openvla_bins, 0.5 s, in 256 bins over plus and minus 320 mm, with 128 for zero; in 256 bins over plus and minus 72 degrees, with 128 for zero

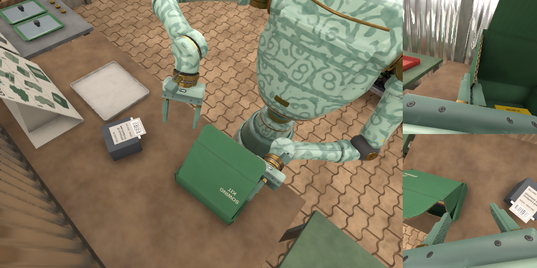R -64 -39 662, -16 82 54, -98 -20 1, 79. L 143 186 670, -65 63 -42, -76 -57 31, 2. Base. Camera 773, 7 -51 -85

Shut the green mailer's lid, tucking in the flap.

127 139 103 171 91 78 209 128 128 128 128 128 128 2 128 128 128
